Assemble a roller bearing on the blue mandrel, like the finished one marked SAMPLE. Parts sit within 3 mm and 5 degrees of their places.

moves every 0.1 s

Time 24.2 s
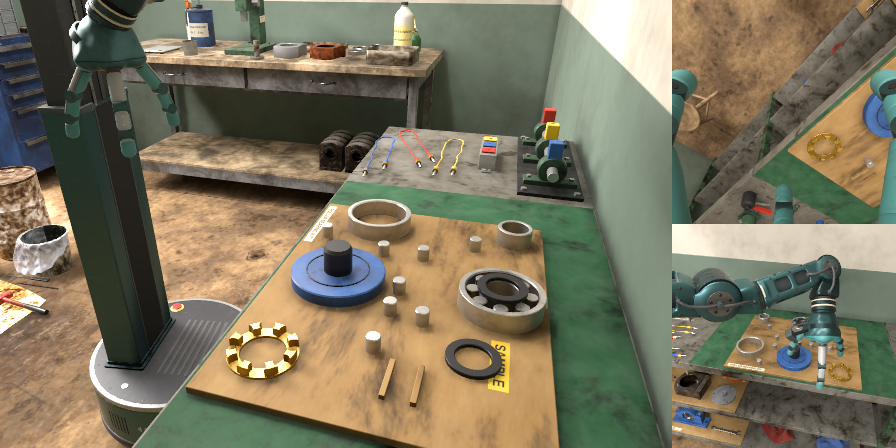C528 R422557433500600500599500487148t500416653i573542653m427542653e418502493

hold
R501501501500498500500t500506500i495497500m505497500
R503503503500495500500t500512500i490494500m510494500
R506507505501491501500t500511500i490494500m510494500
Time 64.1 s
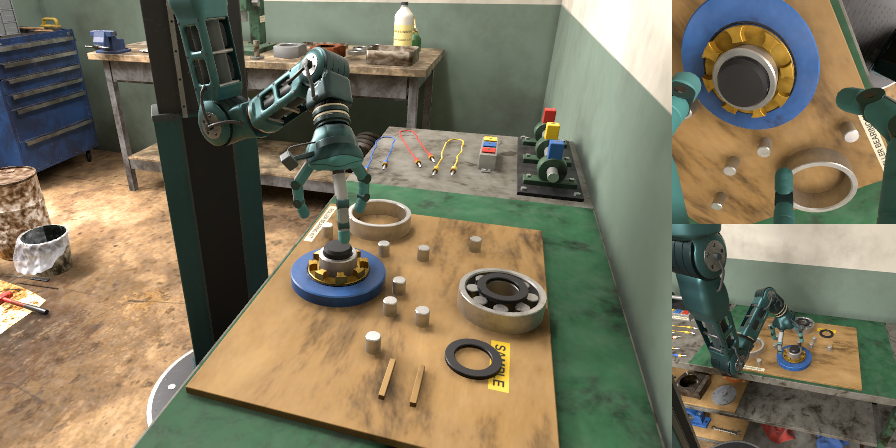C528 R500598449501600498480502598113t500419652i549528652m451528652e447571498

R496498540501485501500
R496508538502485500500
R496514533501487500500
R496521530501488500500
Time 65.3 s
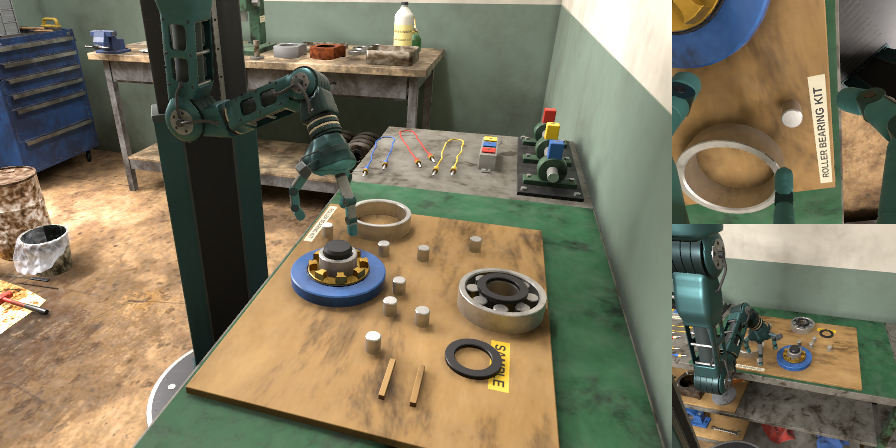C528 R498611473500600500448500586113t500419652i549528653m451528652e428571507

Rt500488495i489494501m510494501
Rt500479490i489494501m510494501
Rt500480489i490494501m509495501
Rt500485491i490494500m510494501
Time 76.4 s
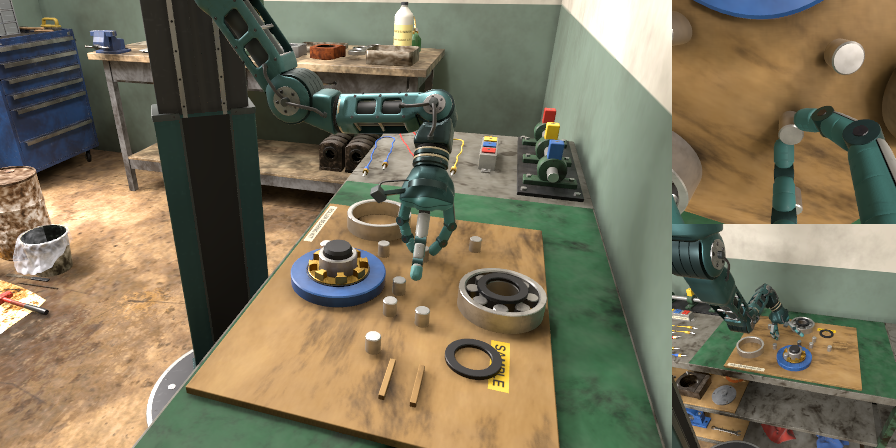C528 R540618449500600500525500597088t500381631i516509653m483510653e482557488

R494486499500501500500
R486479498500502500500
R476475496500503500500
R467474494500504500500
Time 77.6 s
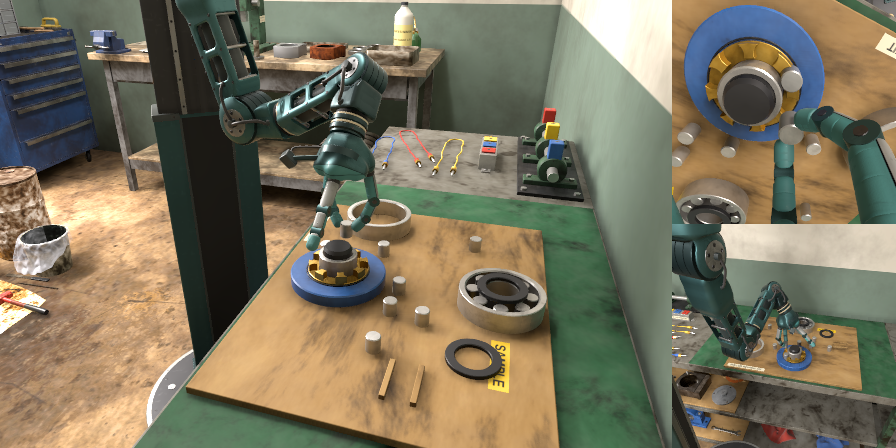C528 R504602444500600500543500590088t500381631i516509653m483510653e459568491

hold
hold
hold
R501503500
R502507500
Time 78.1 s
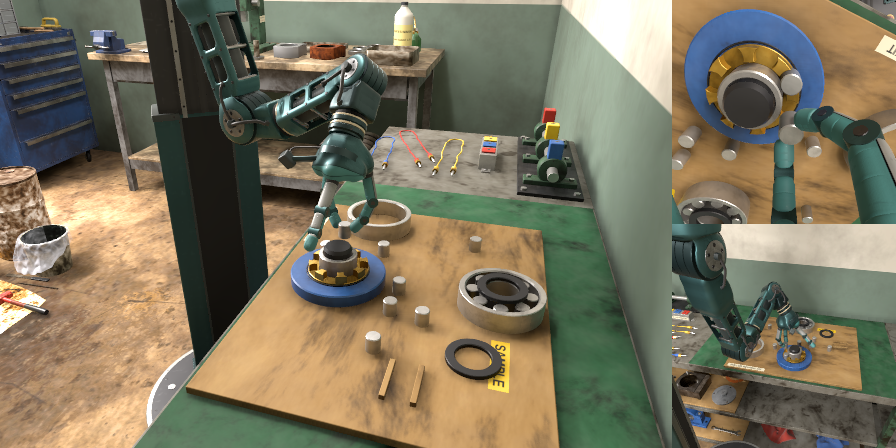C528 R504602444500600500544500590088t500381631i516509653m483510653e459568491

R501511501
R500514501
R500514500
R500512500500500499500
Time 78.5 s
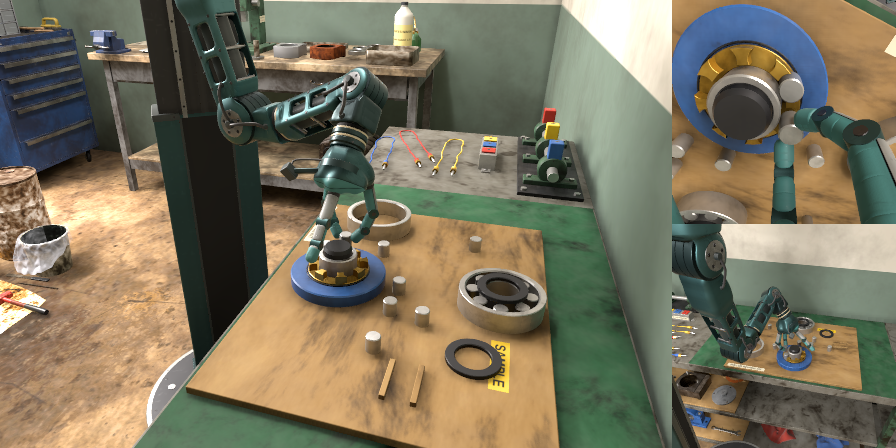C528 R504608444499600500544500590088t500381631i516509653m483510653e458568492

R499510500
R500507500
R500503500
hold
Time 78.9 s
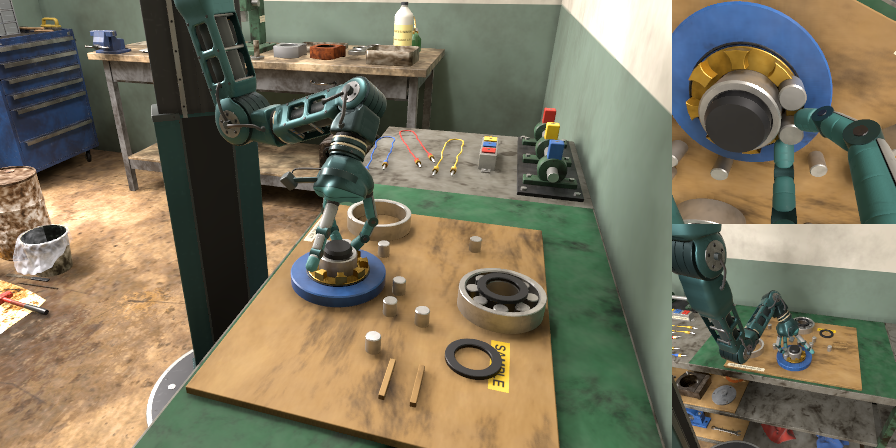C528 R504611444500600500544500590088t500381631i516509653m483510653e457569492

hold
Ri504503500m496503500
Ri507504500m493504500
Ri507504499m493504499
R500500500i505503500m495503500
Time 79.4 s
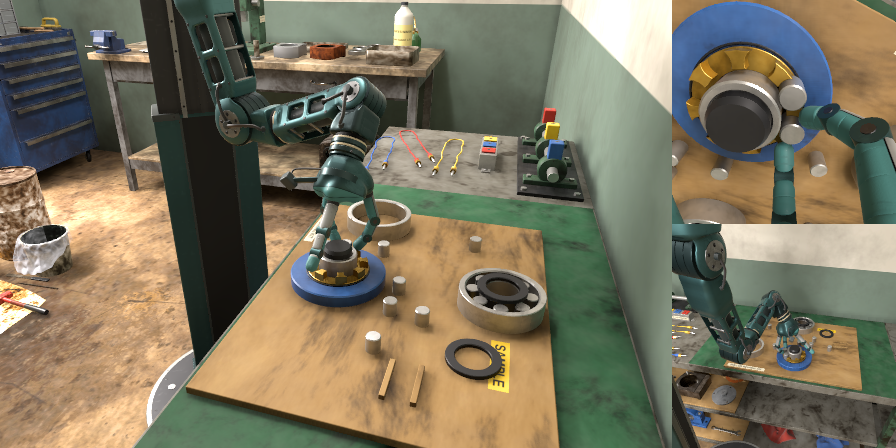C528 R504611444500600500544500590096t500381631i521512653m478513653e457569493

Ri500500501m500500499
Ri498499500m502499500
Ri497498500m503498500
hold
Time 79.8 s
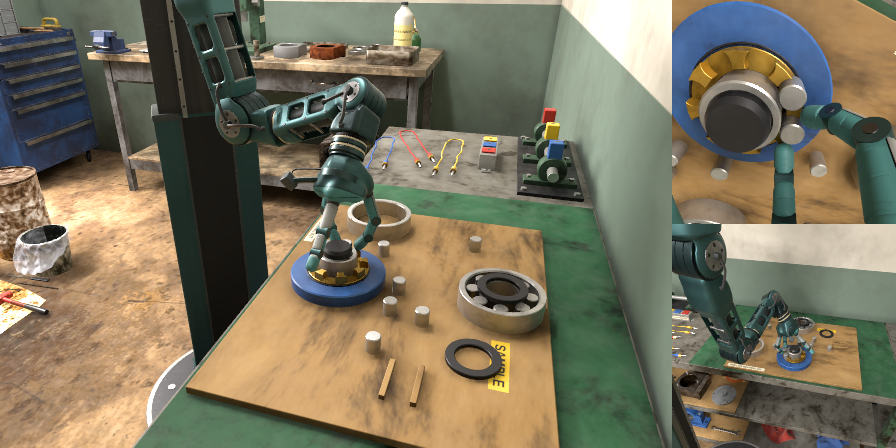C528 R504611444500600500544500590095t500381631i521512653m479512653e457569493

hold
hold
R500491500
R502483500500499500500
R510482503500495500500
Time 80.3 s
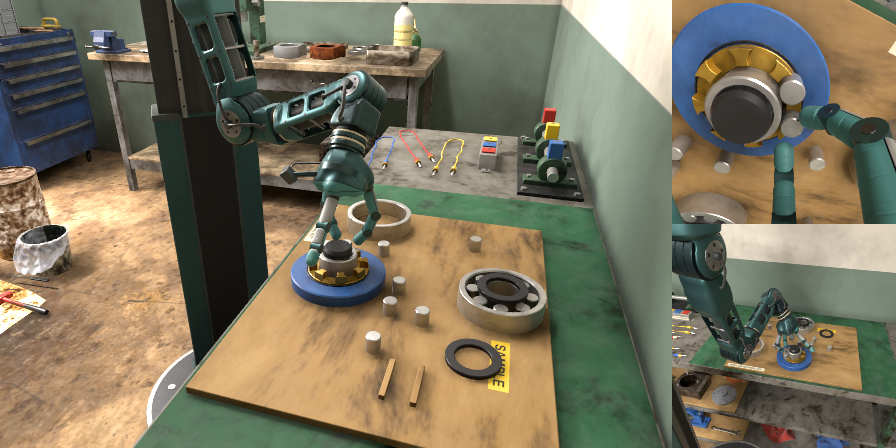C528 R504607444500600500543500590094t500381631i520512653m480512653e457568492

R520484506500491500500
R532490509500487501500
R542495511500483500500
R547500513500482500500
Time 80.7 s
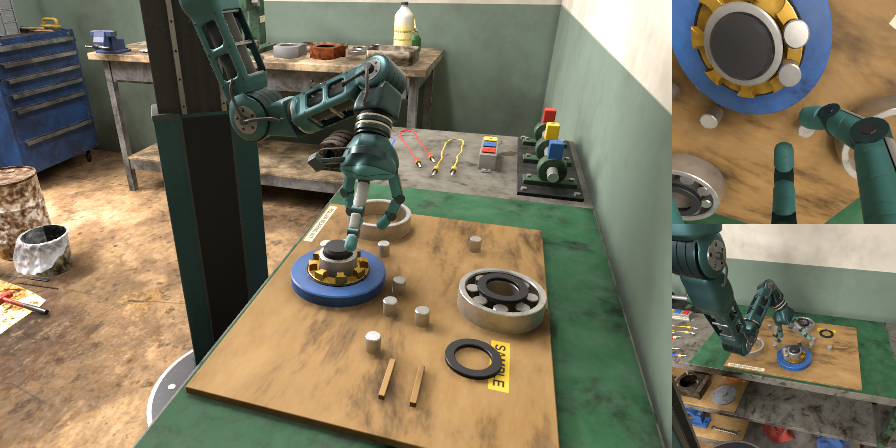C528 R517603447500600500525500597094t500381631i520512653m480512653e465566491

R549503514500482500500
R550506515501481500500
R551507515501481499500
R552509514500483499500
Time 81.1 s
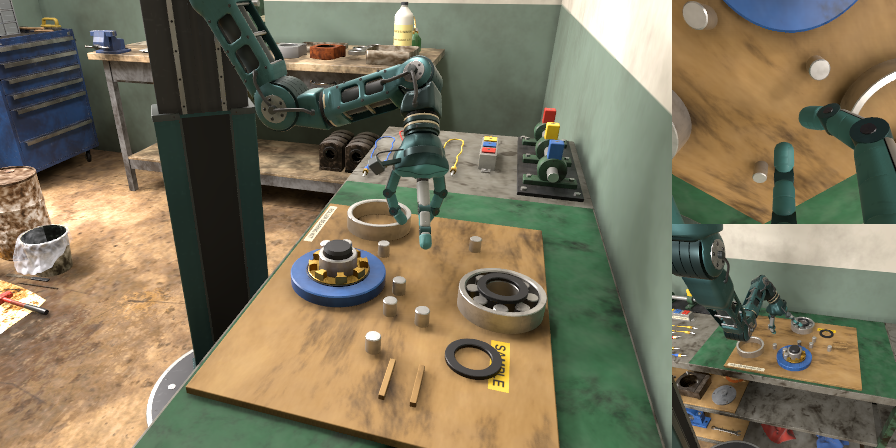C528 R539605453499600500498500600094t500381631i520512653m480512653e478560491

R552510514500484499500
R547510513500485499500
R540510511500487499500
R529508508500491499500
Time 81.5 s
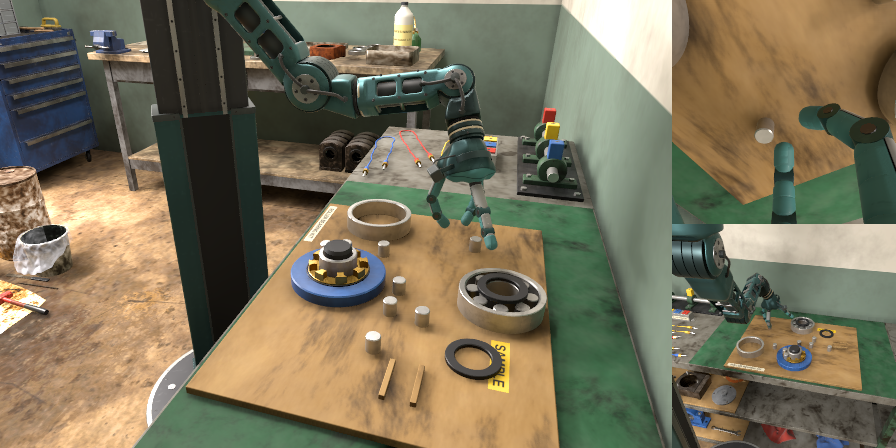C528 R559609459499600500475499597094t500381631i520512653m480512653e491551491

R519505505500495498500
R509503502
R502501500500499499500
hold
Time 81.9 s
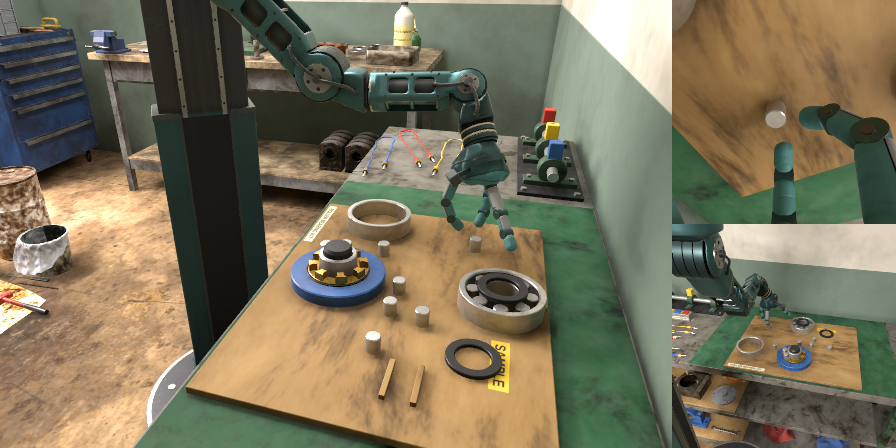C528 R565611460500600500470500596094t500381631i520512653m480512653e495548491

hold
R500500500
hold
Rt500518515i508505500m498501500
Rt500524518i515508504
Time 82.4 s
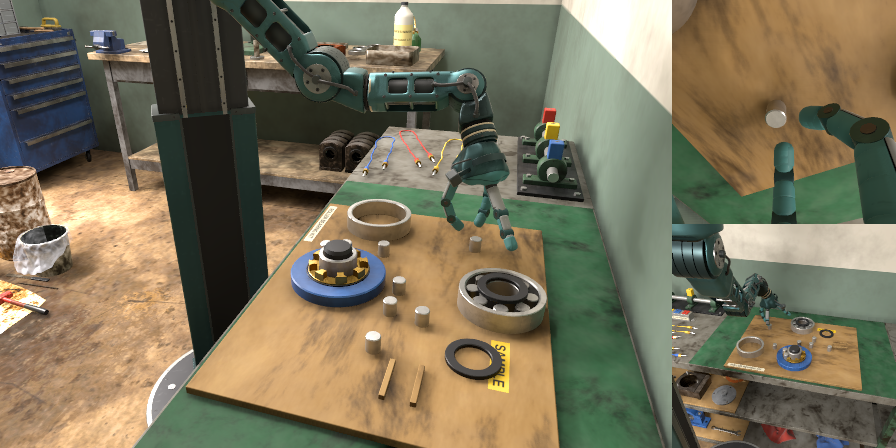C528 R565611460500600500470500596093t500384634i522512653m479512653e495548491

Rt500521515i515508503
Rt500523512i515508502
Rt500525510i515509501
Rt500525509i515509501
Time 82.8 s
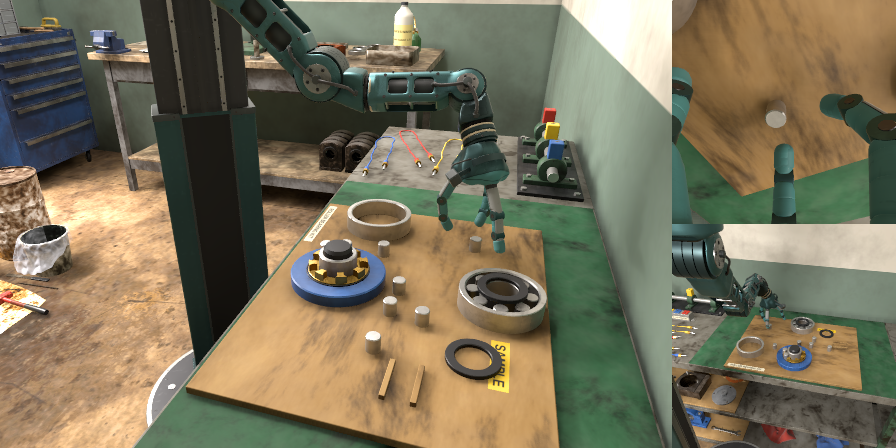C528 R565611460500600500470500596087t500416654i540523656m478513653e495548491

Rt500526506i515509499
Rt500526504i515509498
Rt500524502i515509498
Rt500518500i515509497
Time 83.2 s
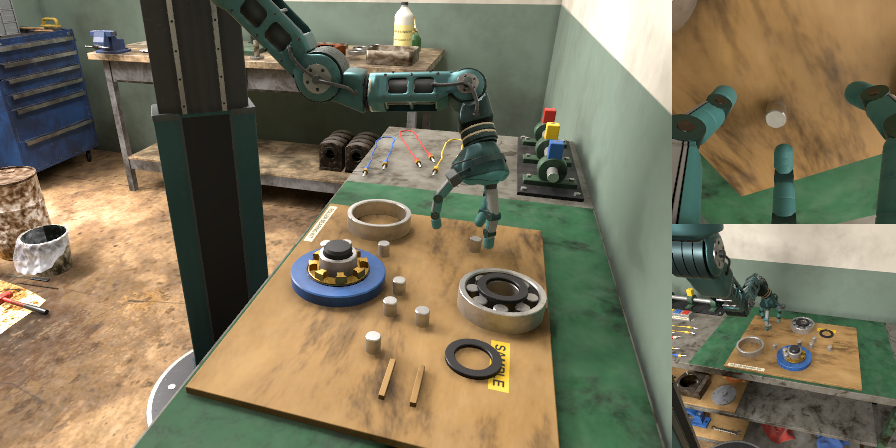C528 R565611460500600500470500596079t500449661i558534655m478513653e495548491

Rt500513498i515509495
Rt500509497i515509494
Rt500508497i515508494
Rt500509496i514508492
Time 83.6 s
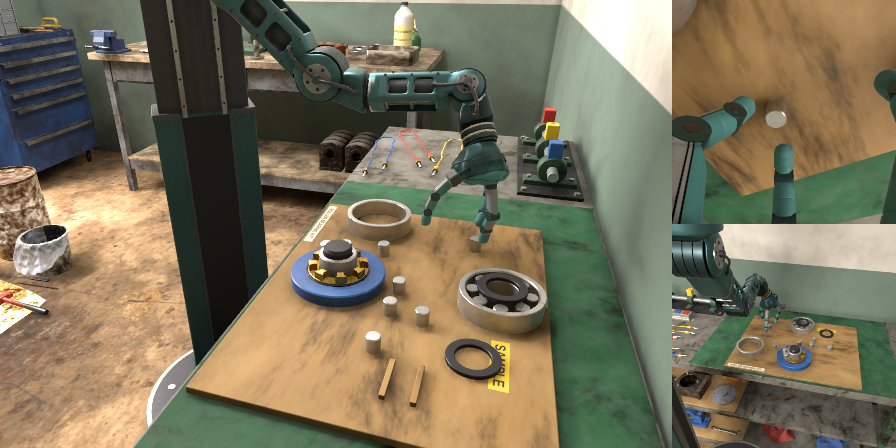C528 R565611460500600500470500596083t500464658i577544650m478513653e495548491

R499501500t500509496i514508492
R499502500t500508496i514508491
R500504500i511506492
R500507500i508505493
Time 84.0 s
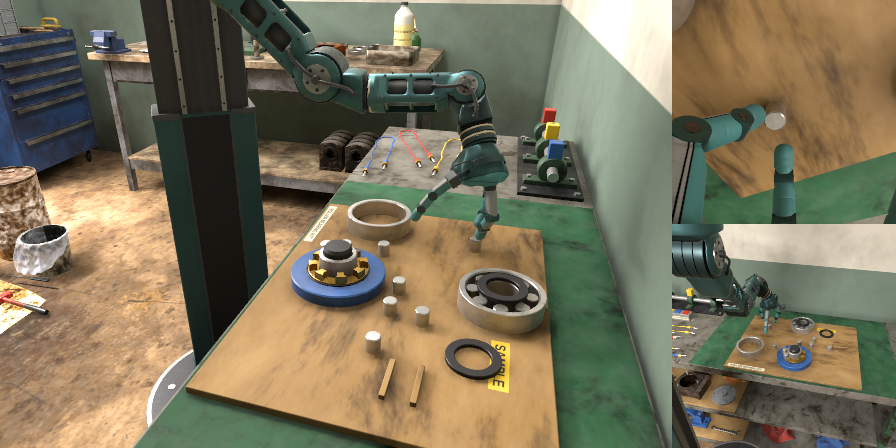C528 R564612460500600500470500596089t500474653i593554640m478513653e495548491

R500509500
R500510500
R500509500
R500508500
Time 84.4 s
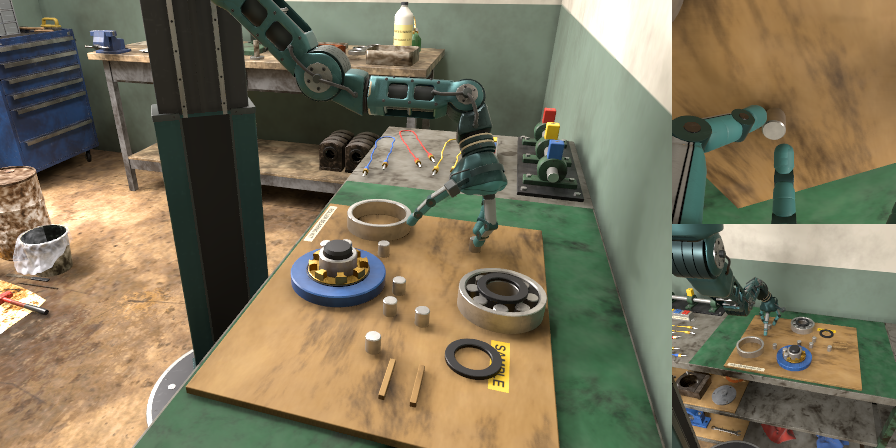C528 R564616460500600500470500596092t500474653i597556636m478513653e496547491

R500506500
R500503500
hold
hold
Rt500506500m507496500
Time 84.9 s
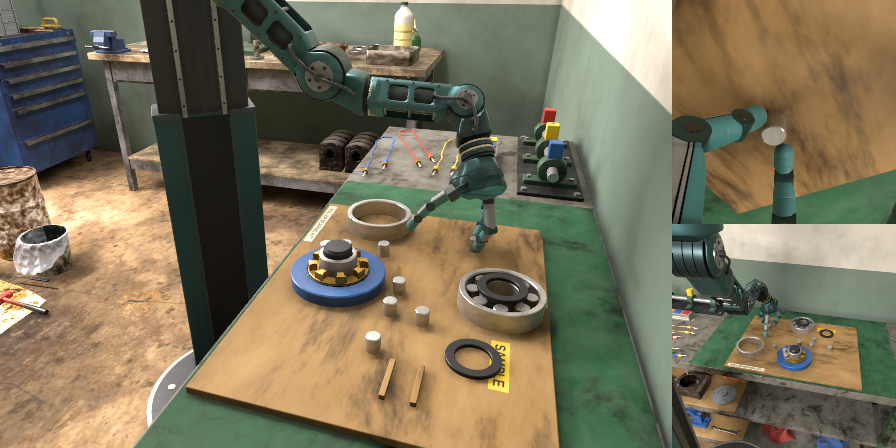C528 R565618460500600500470500596092t500474653i597556636m478513653e496547491

hold
hold
hold
Rt500504499m505497498
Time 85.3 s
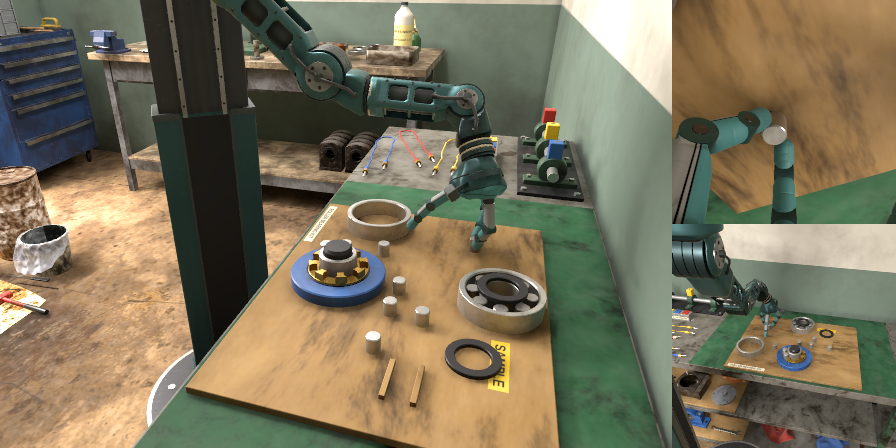C528 R565618460500600500470500596086t500479653i597556636m483510653e496547491

Rt500505498m506496497
Rt500506498m508496496
Rt500507497m509495495
Rm510495495
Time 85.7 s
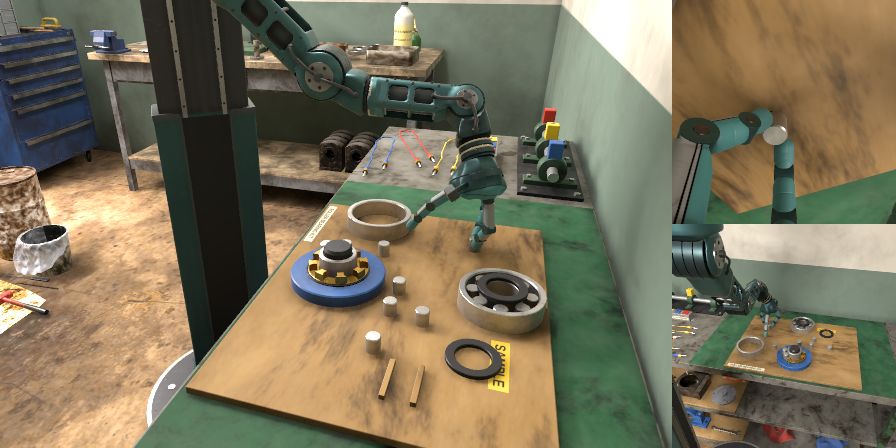C528 R564618460500600500470500596084t500480653i597556636m484509653e496547491

Rt500507497m510494495
hold
hold
R498493499
R495485498500499500500
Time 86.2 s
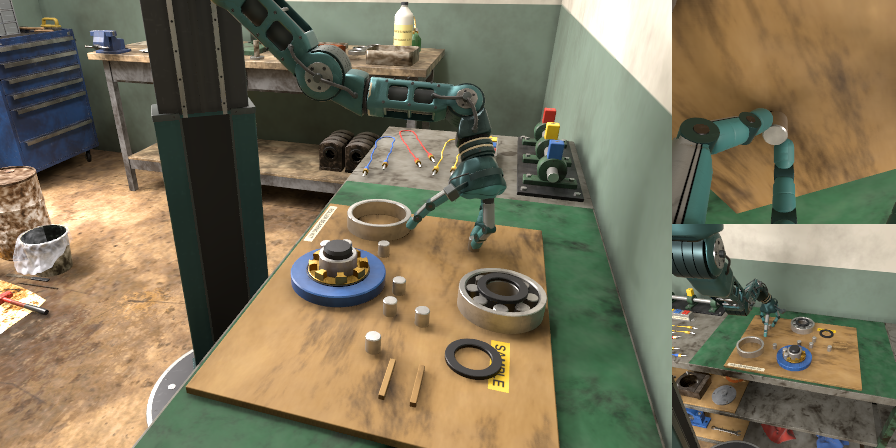C528 R564617460500600500470500595084t500480653i597556636m484509653e495548491

R486479494500497500500
R476475491500495500500
R469476489500493500500
R466479488500492500500
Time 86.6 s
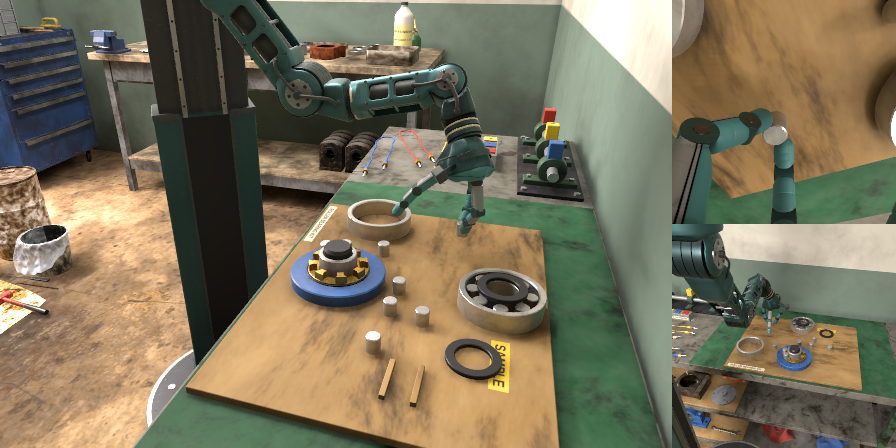C528 R555607457500600500464500593084t500480653i597556636m484509653e485556491

R462485486500492501500
R457491483500491501500
R454494482500491500500
R453495482500491500500
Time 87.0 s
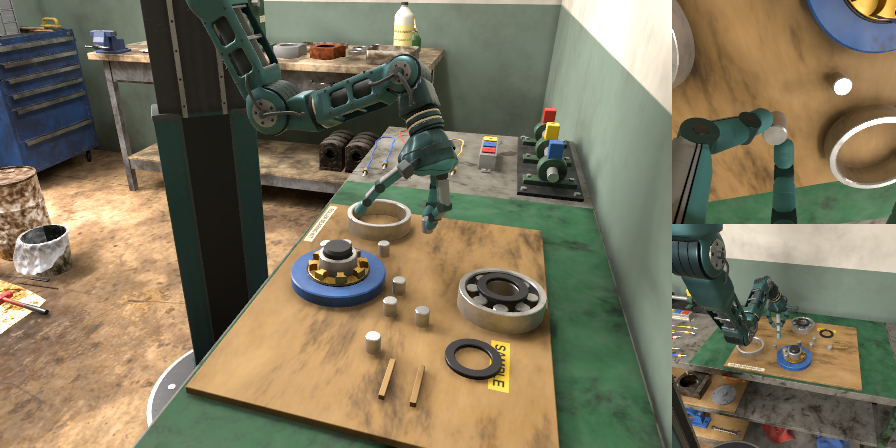C528 R537602450500600500452500588084t500480653i597556636m484509653e470564490

R452496482500492500500
R453498482500493500500
R459500484500494501500
R466501487500495501500
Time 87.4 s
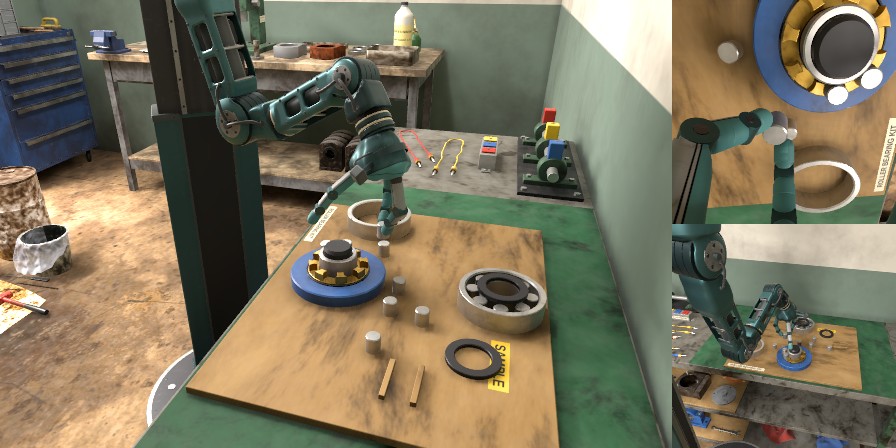C528 R517601443500600500442500582084t500480653i597556636m484509653e456569491

R475501491
R483501494500498500500
R492500496
R498500499
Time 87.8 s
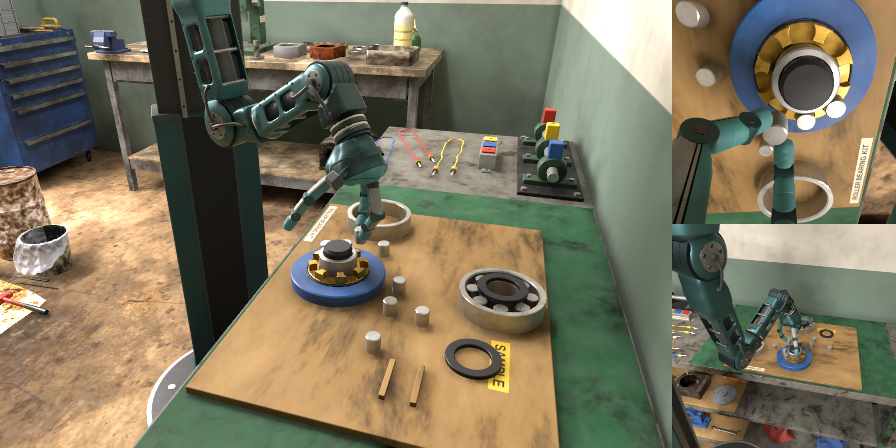C528 R509602440500600500439500580084t500480653i597556636m484509653e451570492

hold
hold
R500503500
R500507500
